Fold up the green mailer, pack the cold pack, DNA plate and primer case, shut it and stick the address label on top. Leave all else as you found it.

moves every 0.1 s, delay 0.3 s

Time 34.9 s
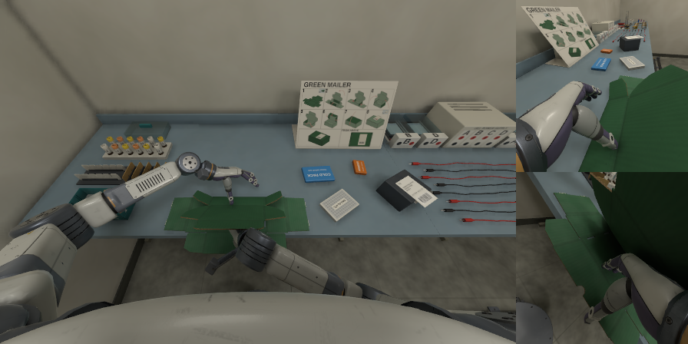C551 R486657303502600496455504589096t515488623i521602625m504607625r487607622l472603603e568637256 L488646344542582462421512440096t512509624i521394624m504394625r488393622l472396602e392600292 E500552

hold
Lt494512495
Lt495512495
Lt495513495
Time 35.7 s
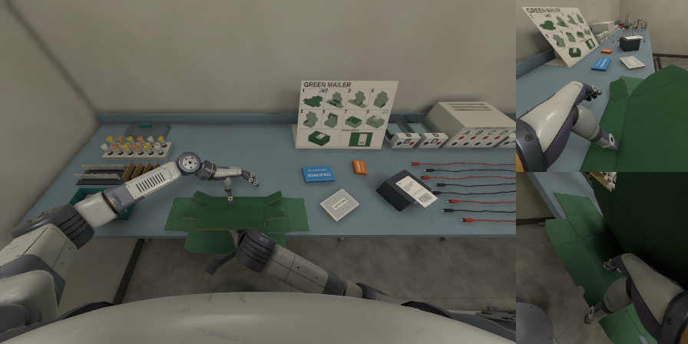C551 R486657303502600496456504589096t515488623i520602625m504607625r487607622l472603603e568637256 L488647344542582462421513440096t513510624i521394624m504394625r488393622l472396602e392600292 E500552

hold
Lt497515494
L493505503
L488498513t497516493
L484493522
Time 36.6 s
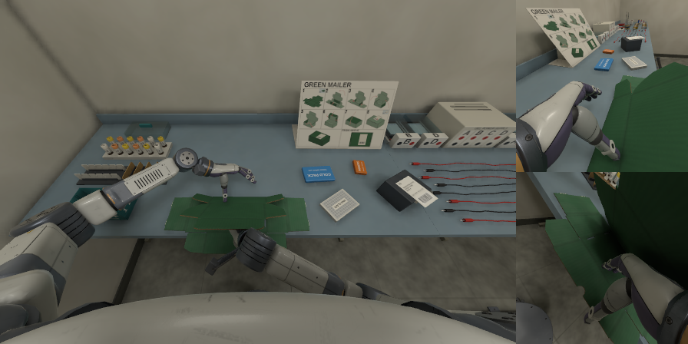C551 R486657303502600496455504589096t515488623i520602625m504606625r487607622l472603603e569637256 L485645347542582462421513441096t512522619i521394624m504394625r488393622l472396602e392599293 E500552

R503495498 L487498533t503490505e515493518
R501490497498501499500 L474491531502495503500t502492503e498486509
R498493495507501504500m500497501 L455483525507485510500t501495502e472477492
R496500492513501506500m500505499e517499486 L440477518511478516500
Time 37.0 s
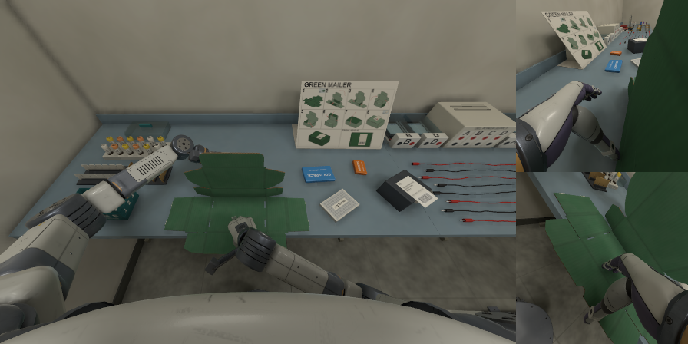C551 R486656303502600495455505589096t515488623i520602625m504607625r487607622l472603603e569637256 L480643361543582462421514440096t513521619i521394624m504394625r488393622l472396602e398598298 E500552

R496503490516501508500m500506498e521498482 L435474513513475518500
R496504491517502508500e520499479 L437478502512476518500
R498505493517502508500 L438485486510478518500
R497505493517502508500 L441491468508481517500
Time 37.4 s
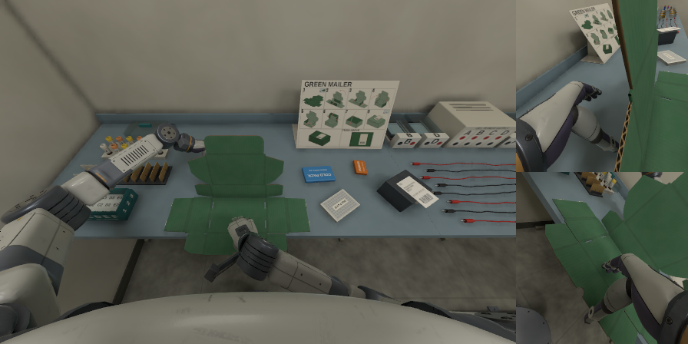C551 R486654301499600503456497590096t515488623i520602625m504601627r487607622l472603603e571637253 L463637372538590477431510428096t514513623i521394624m504394625r488393622l472396602e389590296 E500552

R496505491517501508500 L446495456506484517500
R497504492513500507500t500503501i500501500r500497500l500499500 L457500446505491515500
R499503497507500504500t500508502i500498500m500498500 L470506438504500513500
R501502502t500503501i500501500m500499500r500496500l500499501 L482511432502509510500
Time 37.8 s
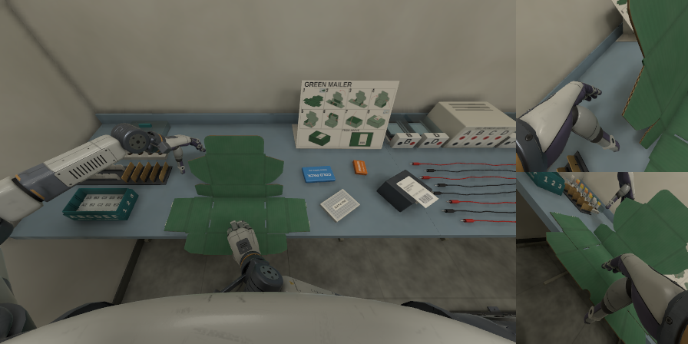C551 R484655299490596524460474588096t515488623i520602625m504606625r487607622l472603603e578636244 L440631371520598498452508413096t515512623i521394624m504394625r488393622l472396602e371576279 E500552

R501502502t500514503i500493501m501494500 L491513430500514508500
R502502501t500501500i501499500r500496500l499500500 L496511444499513505500
R502502501 L499506471
R502502502t500502500i500499500m500499500r500495500l500497502 L500503494
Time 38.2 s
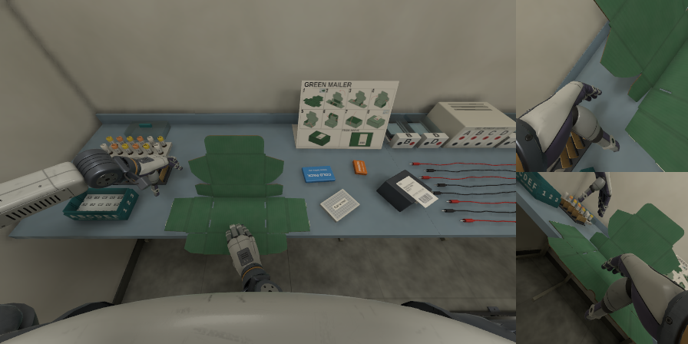C551 R483656297482590539463457583094t515493625i520600626m504605625r487604622l473600605e581635240 L422632345499600508456506410096t515512623i521394624m504394625r488393622l472396602e361564257 E500552

R501502503t500501499i500498499m500497500l500499500
R501502502t500502500i500497500m500495500r500496500l500498501 L500501501
R501501501t500501499i500498499l500498501
R501501500t500503500i500496500m500495500r500496500l500497501
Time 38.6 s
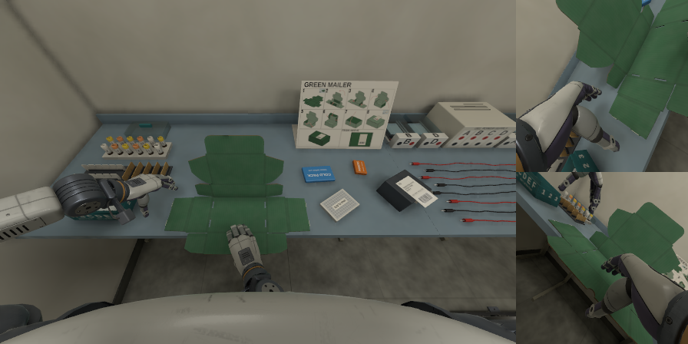C551 R484657298482590539463457583088t515496625i521598626m504600625r488599622l472600605e582635240 L421634330495600508446504416096t515512623i521394624m504394625r488393622l472396602e359557249 E500552

R501501501
R501502503t500504500i500495500m500495500r500496500l500497501 L507505500501507501500
R501502506r500496500l500498501 L518513497501518502500
R501501508t500503500i500495500m500495500r500496500l500496502 L527518494501527503500
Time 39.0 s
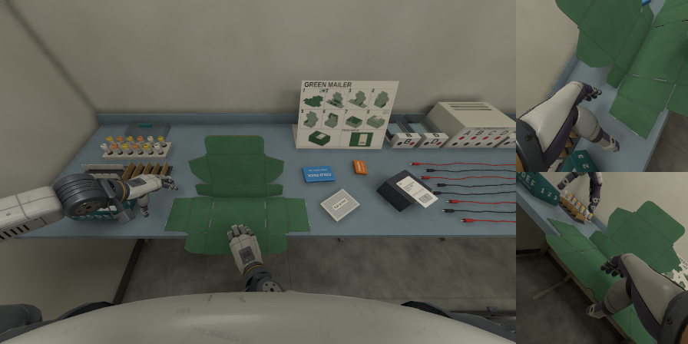C551 R484657299483591539463457583080t515500625i521594625m504594625r488595622l472595607e583635240 L421634330495600507446504416096t515512623i521394624m504394625r488393622l472396602e359557249 E500552

R501501510t500503500i500497500r500496500 L530520493501530503500
R502501510t500503500i500496500m500495500r500496500l500495501 L533520495501530503500
R502501509t500504500m500499500r500494500l500495500 L536521498501530503500
R501501507t500513500i500494500m500498500 L539521503501529502500e513528535
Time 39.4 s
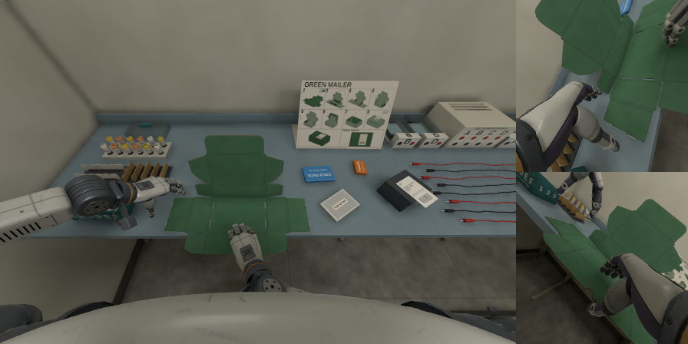C551 R485658300483591539463458583070t515504625i521589625m504589625r488590622l472592608e583635241 L427639329494599510429503430096t515512623i521394624m504394625r488393622l472396602e360561252 E500552

Rt501524498i500489499m500496499 L543520509501528501500
Rt501526496i500485499m500491499r500501500l500502500 L544518517500523500500
Rt499493500i500504500m499500500 L541518524497518499500
L530514523496512499500
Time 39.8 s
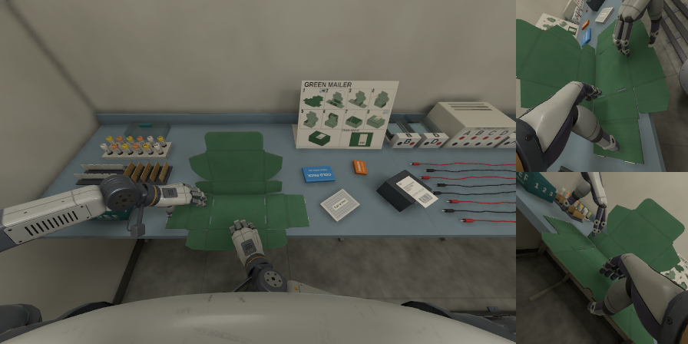C551 R485658304483591539463458583061t516508625i521584625m505586625r488584622l473585609e583634243 L442647328496599513406500466096t515512623i521394624m504394625r488393622l472396602e364572264 E500552

Rt499481501i500511500 L515506513
R500500500t500493500i500504500 L503501503
Ri500501500
hold
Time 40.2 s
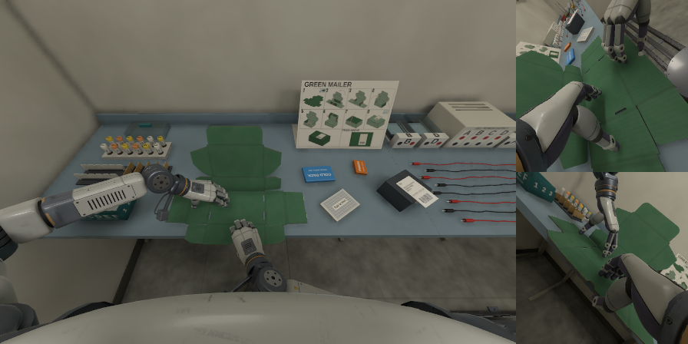C551 R485658304483591539463458583051t515516625i521581625m504583625r488585622l472587609e583634243 L458654336500599511400500493096t515512623i521394624m504394625r488393622l472396602e375584281 E500552

hold
hold
hold
L499500500
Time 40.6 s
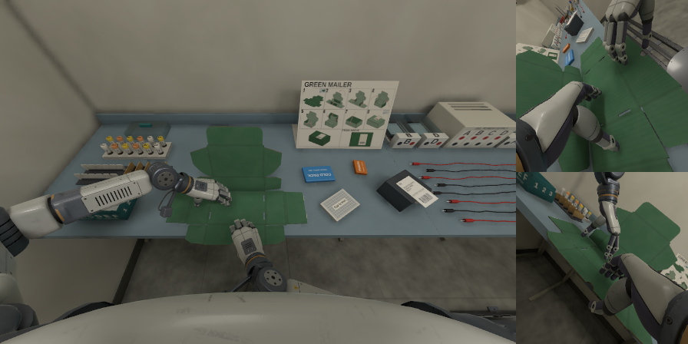C551 R485658304483591539463457583061t515509624i521585625m504584625r488585622l472587609e583634244 L459655337500599510400501493096t515512623i521394624m504394625r488393622l472396602e376584282 E500552

hold
L500501501
hold
hold
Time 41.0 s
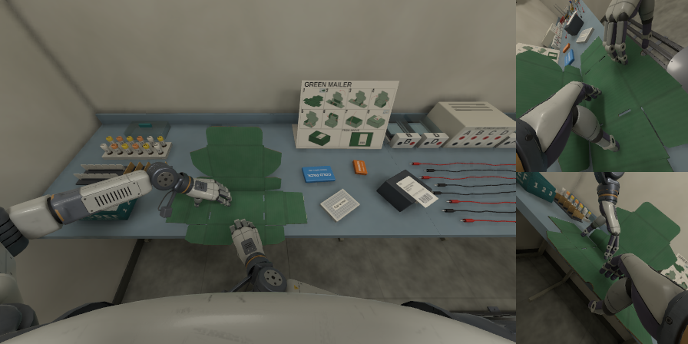C551 R485658304483591539463458583060t515509624i521585625m504584625r488585622l472587609e583634243 L459655337500599510400501493096t515512623i521394624m504394625r488393622l472396602e376584282 E500552

R497500502 L498500504
R495500504 L496500507
L496505506
L498512503
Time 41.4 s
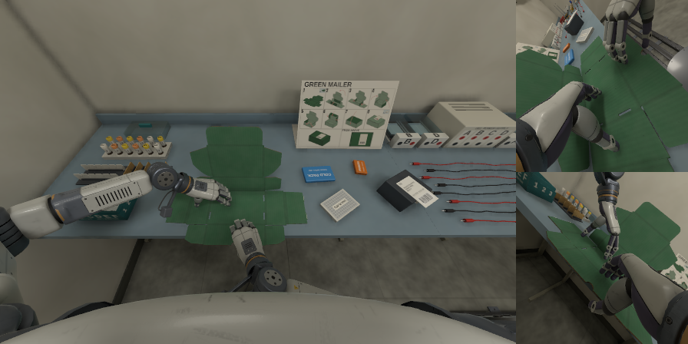C551 R485658304483591539463458583060t515509624i521585625m504584625r488585622l472587609e583634243 L459655337500599510400501493096t515512623i521394624m504394625r488393622l472396602e376584282 E500552

L500515500
R500501501 L500513500
R500503506 L499513499
R500503512499501499500e498500509
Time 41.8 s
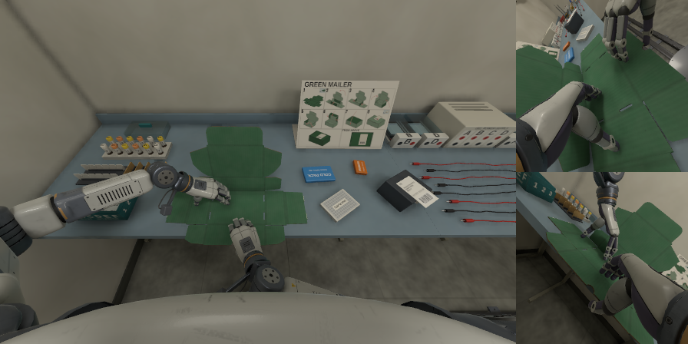C551 R484658305483591539463458583060t515509624i521585625m504584625r488585622l472587609e582635244 L458656339500599510400501493096t515512623i521394624m504394625r488393622l472396602e377585282 E500552

R500491514497503499500e493501511 Lt501499500m500498501
R500478513495505498500e485503512 Lt502498501
R500471517494506498500e480504514 Lm499497502
R501472522494507497500t499505500e476504518
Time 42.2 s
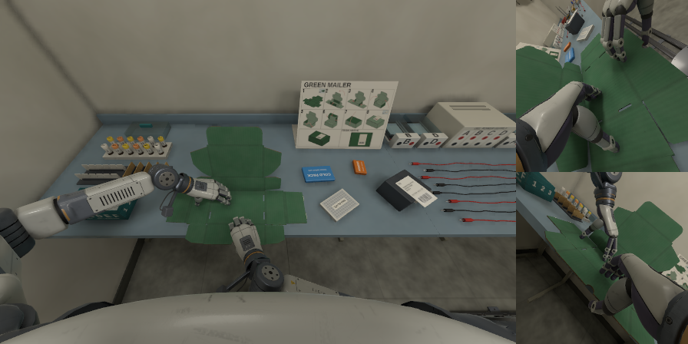C551 R484659307483590539463457583060t515509624i521585625m504584625r488585622l472587609e581635247 L458658340502599512400502493096t514513623i521394624m504395624r488393622l472396602e377586283 E500552

R501474528493507497500t499507500 Lm500496502
R500478530493507498500t500504500i500499500r500496500l500496500
R501484532493507498500t500510500i500495500m500498500r500494500l500494500
R502492532494507498500t501519500i500491500m501495500
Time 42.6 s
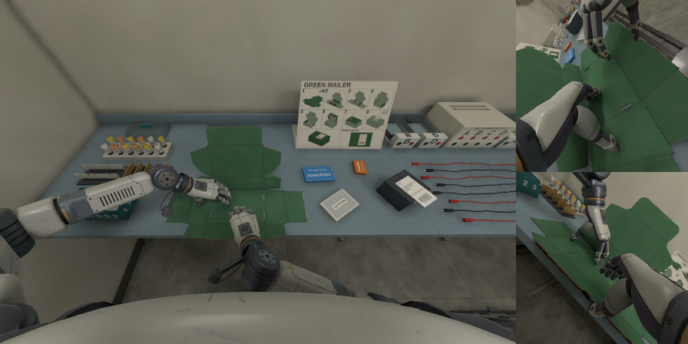C551 R485650314489594533470465589067t515503624i521585625m504584625r488585622l472587609e574636252 L458658340502599512400503493096t514513623i521394624m503395625r488393622l472396602e376586283 E500552

R502498531494506498500t502529498i500488499m501493499 Lt502499500
R502502529495506499500t502527498i500490499 Lm501496500
R501506527495505499500t502522497i500493499m500497499e490496516 Lt503499500
R501509525495505499500t501510498i500499500m499500500 Lm501495500
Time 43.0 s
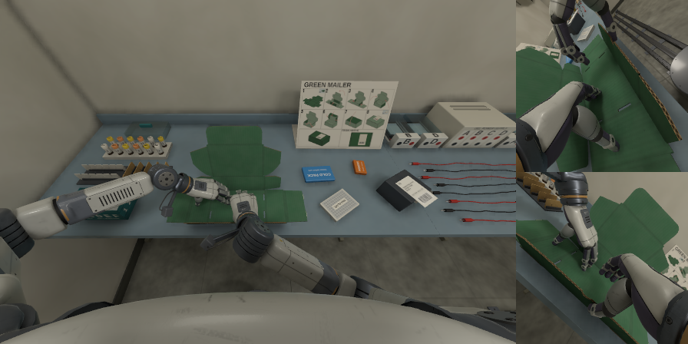C551 R485643323493597525476474594064t515504624i521582625m504584625r488580622l473582609e565636261 L458658340502599512400503493096t514512623i521394624m503395626r488393622l472396602e376586283 E500552

R502514522496505499500t500509498i500493500m500491500r500493500l500493500 Lt503498501m502495500
R502517518496505499500t499502500i500496500m500492500r500488500l500488500
R502513512t499498500i500499500m500494500l500489500
R502510508t498494501i500507501m500502501r500501499l500501500 Lt503498500
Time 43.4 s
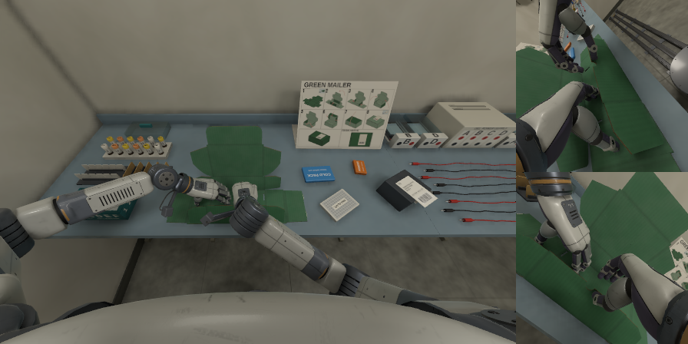C551 R486645334497598517484482597032t516527623i521570624m504577624r488579622l472581609e560635267 L458658340502599512400503493096t515513622i521394624m503394625r488393622l472396602e376586283 E500552

Rt498495501
Rt498496502r500505500
Lt503497501
R502507500t499496501i500505500m500505500r500505500l500505500 Lt503496501
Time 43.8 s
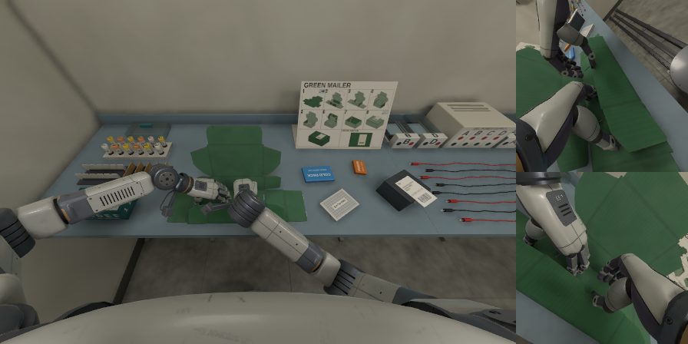C551 R487647338498599514488486598032t516522623i521569625m504570625r488569622l472571609e557634269 L458658341501599513400502493096t514512623i521394624m503394625r488393622l472396602e377586284 E500552

R501499489503497500500t499497500r500504500 Lt504496501
R501491475506494501500
R505489463507493504500r500501500 Lt503496501
R513496459504494507500t499499500i500501500m500501500r500502500l500502500e536504470
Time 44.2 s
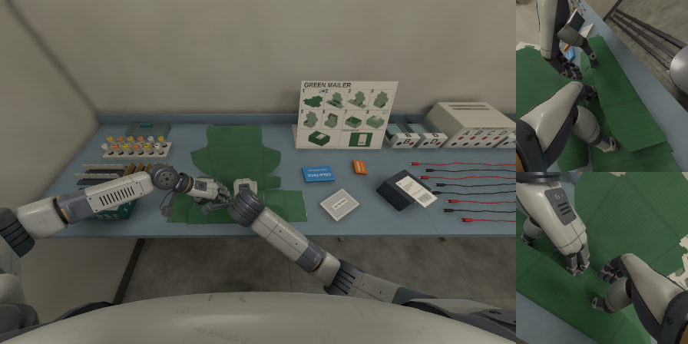C551 R487648338498599513489486598043t515516625i521574625m504574625r488575622l472577609e557634269 L458658341501599512400502493096t515512622i521394624m504393625r488393622l472396602e377586283 E500552

R529505467496498512500i500501500m500501500e548500467
R543511479489502516500t500501500i500502500m500502500r500502500e555494467 Lm501497501
R552514491486506519500i500501500m500501500e559488466
R554515498486508520500e561481467
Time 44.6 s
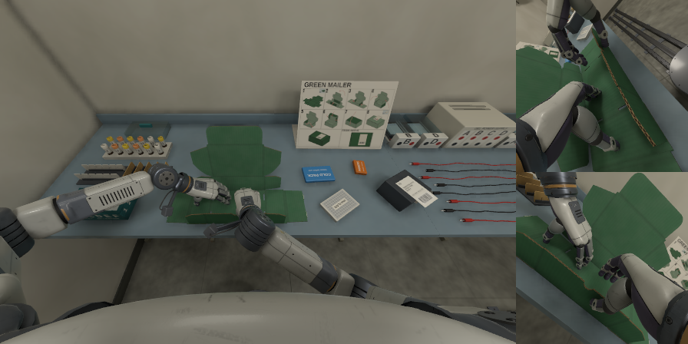C551 R489644324492598521482478596050t514513625i521578625m504578625r488578622l472580609e567636259 L458658341501599512400502493096t516511623i521394624m504393625r488393622l472396602e377586283 E500552

R554515504488509521500e560475469
R550513507490509520500e553472474 Lt502496501
R533508506493507513500t501500500 Lm501497500
R513503504497503505500
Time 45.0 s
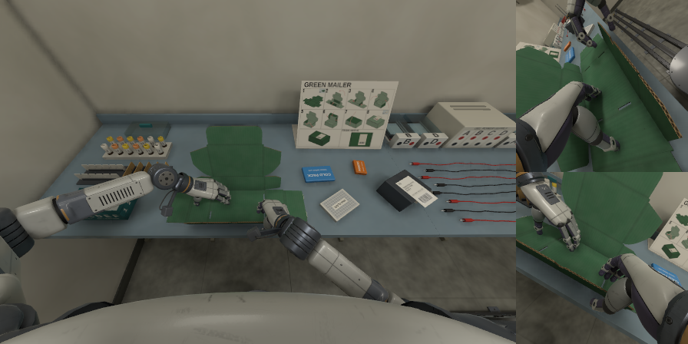C551 R505648318471595508490489599050t514514625i521579625m504579625r488580622l472582609e590632245 L458658340501599512400502493096t516512623i521394624m504393625r488393622l472396602e377586283 E500552

hold
R499501502500500500500
Lm500498501
hold
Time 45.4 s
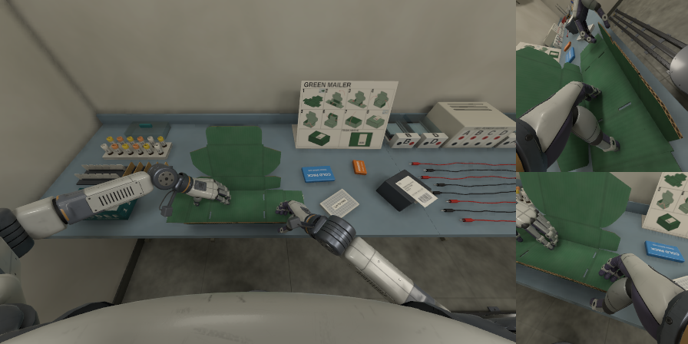C551 R520652319450587501502500600050t515514625i521579625m504579625r488580622l472582609e604624238 L457658340501599512400502493096t515512622i521394624m504393625r488393622l472396602e376586283 E500552

hold
hold
hold
hold
hold
hold
Lt502496501
hold
hold
hold
hold
hold
Lm501499501
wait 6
Lt501496500
hold
hold
hold
